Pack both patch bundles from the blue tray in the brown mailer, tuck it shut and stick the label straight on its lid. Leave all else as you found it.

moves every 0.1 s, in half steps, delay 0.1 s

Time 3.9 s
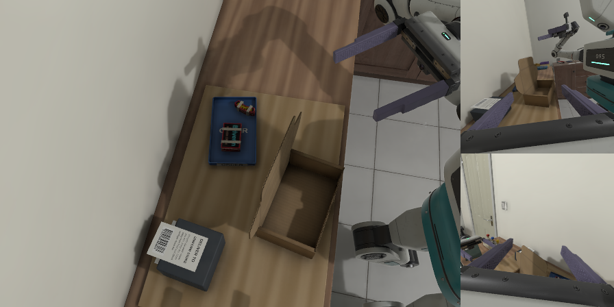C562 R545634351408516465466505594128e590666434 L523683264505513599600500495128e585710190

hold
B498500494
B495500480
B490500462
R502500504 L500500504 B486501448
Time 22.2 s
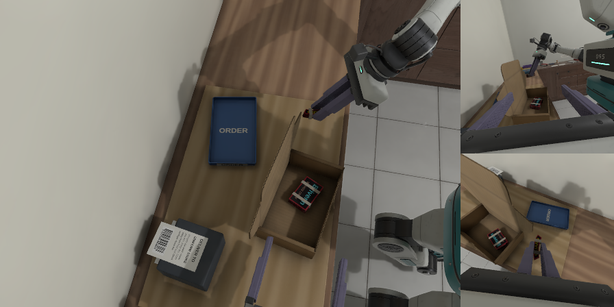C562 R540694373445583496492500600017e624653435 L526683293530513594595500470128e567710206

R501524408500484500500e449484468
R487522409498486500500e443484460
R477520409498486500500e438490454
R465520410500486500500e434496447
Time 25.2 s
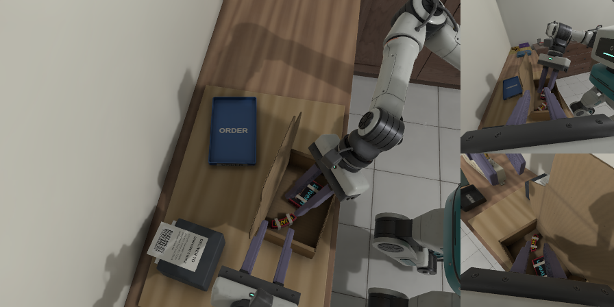C562 R525704325450584478459499591033e590651406 L511674301529546584594501467032e551687222

R533454572506474494500 L483502509469502512500
R534456576506472494500e550496554 L482502507469500512500
R534456576505472492500 L484502505469500512500e492432529
R532454576507472491500 L484502505469502512500e500432528
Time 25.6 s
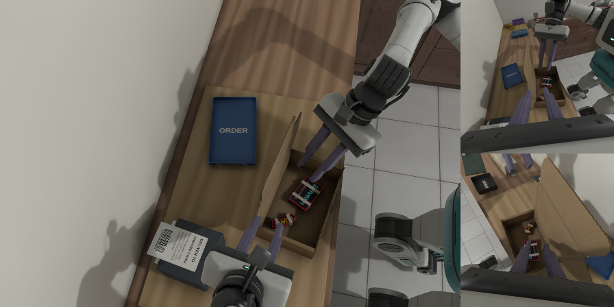C562 R532693341459587472441498581033e601651418 L508674303525567570594501465032e547674230

R528452576508470493500 L484502503469502512500e503438534
R522450577508470493500 L486502501469502512500e503440538
R514448577507470491500 L486502501469502512500e507442540
R506452574507468491500 L486504499469502512500e509446543
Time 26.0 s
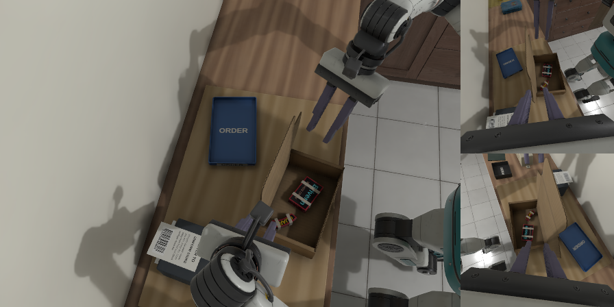C562 R538682358470590469425498566033e609651426 L504675304519584551593501463032e547660238

R487474569508468493500 L486504499469502512500e512452547
R470496560508470493500 L486502499469502512500
R465512545508476493500 L486504499469502512500
R468520530506482496500 L488504499471502512500
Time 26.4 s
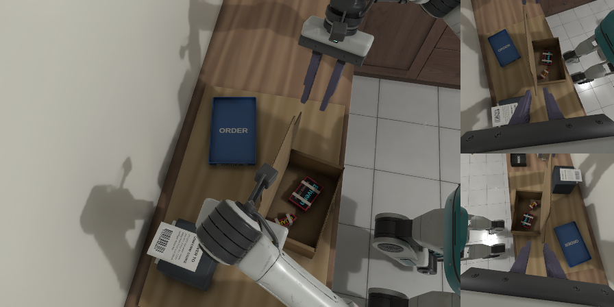C562 R535677373483593467411500546033e607650424 L501675303512595529592501461032e550649249

R481514515504490500500 L490502499477502510500
L494500498482502507500e511480533
R498500500 L496498498490500503500
hold
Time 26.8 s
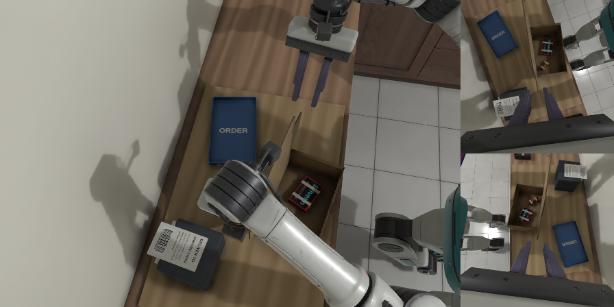C562 R532680375487594468408500540033e603651421 L499676303506599513591500459032e552644259

hold
hold
R498514494 L502516502
R495530488 L502532504
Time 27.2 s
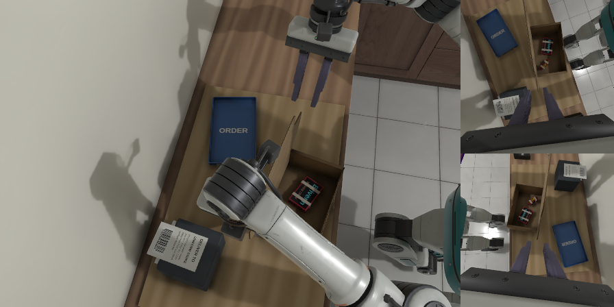C562 R531680375486594468408500540033e603651421 L499676303506599513592500460032e553643261

R493544484 L502546506
R493548484 L503552508
R493542486 L502546506
R495532490 L502532504
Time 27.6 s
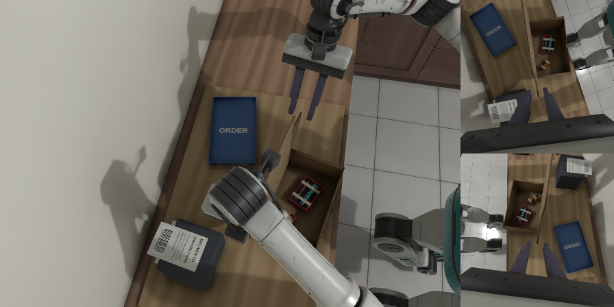C562 R530690372486594469408500540033e602655422 L500686304506599513592500460032e550649253

L502516502
R500504498
hold
R500500500500500500467 L500500500500500500468
hold
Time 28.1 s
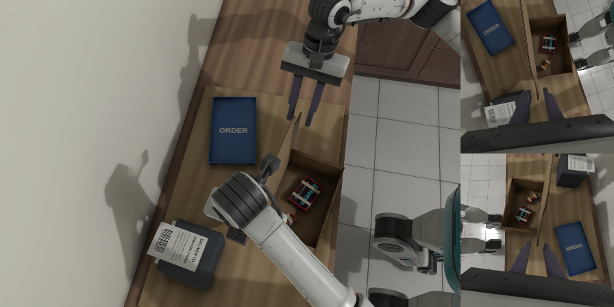C562 R529693371486594469409500540033e602657422 L500689305506599513592500460032e549652251

hold
hold
hold
hold
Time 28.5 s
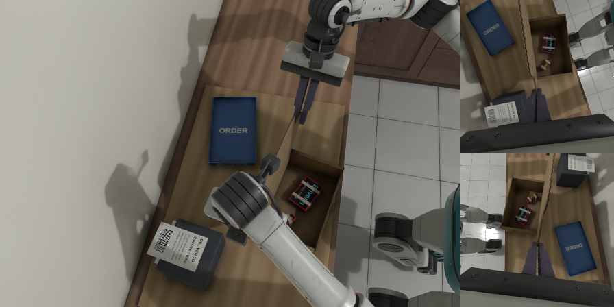C562 R529693371486594469409500540002e602657422 L500689305506599513592500460002e549652251

hold
hold
R504500498500510502500 L504500498500492502500
R510500495502520504500 L510500497500480504500
R513500491502528504500 L514500495502472504500
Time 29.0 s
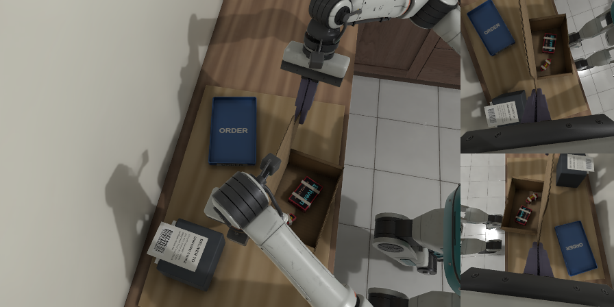C562 R530693371485594469410500543002e603656423 L500689305505599513593500462002e549652249

R517500489502534504500 L516500495502466504500
R517502489500536506500 L516500497502464504500
R517502489500536506500 L518502499502464504500
R515502487500536506500 L518502499504464504500
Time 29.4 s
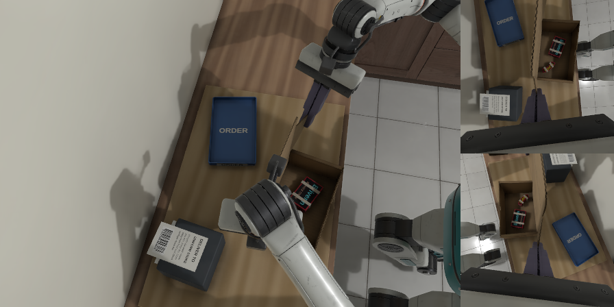C562 R533693369474593475423496564002e608656427 L504690304498599516599505486002e549653240

R513502485500536506500 L516502499504464504500
R513502485500536506500e510480499 L516502501504464502500
R511502485500536506500 L516502501504464502500
R511504483498536506500 L518502501506464504500
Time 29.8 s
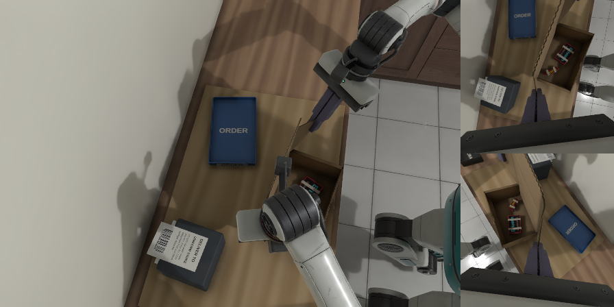C562 R536693366464592484444492583002e611653428 L507690303490598518599508514002e550654232

R509504483498536506500 L516504503506462504500e508492477
R509504481498536506500 L516504505506464502500
R509504481498534506500 L516504505506464502500
R507504481498534506500 L514504505508464501500
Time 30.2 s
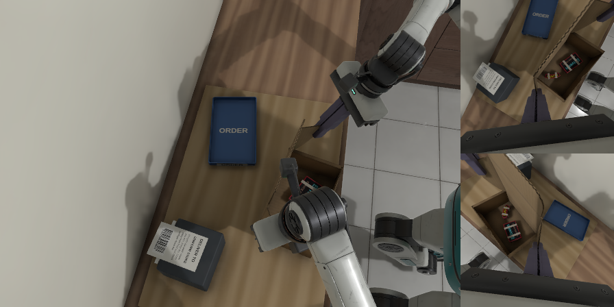C562 R539694362456589494470491595002e611649426 L511691304482597518591509541002e552652227

R505504482496536506500 L515504507508464501500
R503506482497536508500 L515504507508464501500
R503504482497534508500 L513504507508466501500
R501504482497534508500 L513504507508466501500
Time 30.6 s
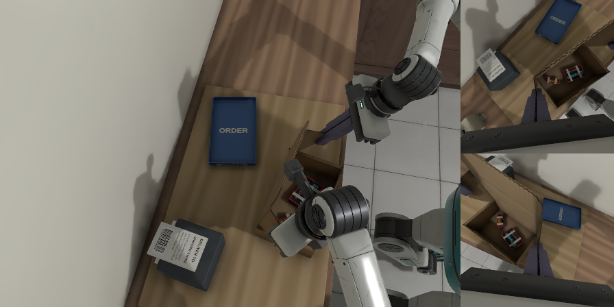C562 R540695358450587505498492600002e607645421 L514691305474595518575508565002e553652225

R501504482497536508500 L513504509510464501500
R501506482497534510500 L513506509512466503500
R501508482497532512500e479480459 L513508509513468507500
R501510482497532516500 L515508509515468509500
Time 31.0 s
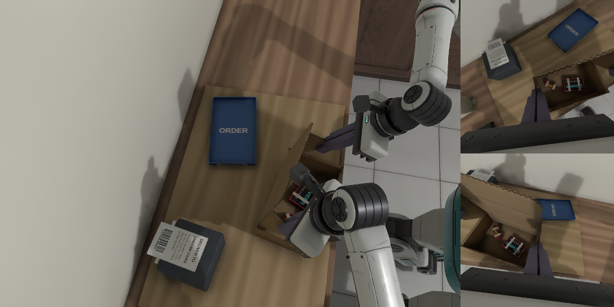C562 R540696354447583517525496597002e601641413 L517692307467593517555504583002e553651225

R501510484497530518500 L515510507515470511500
R503516488504518522500 L512516501515484519500
R508522493512504527500 L514520495514496527500
R512524495514498531500 L516524493514502531500
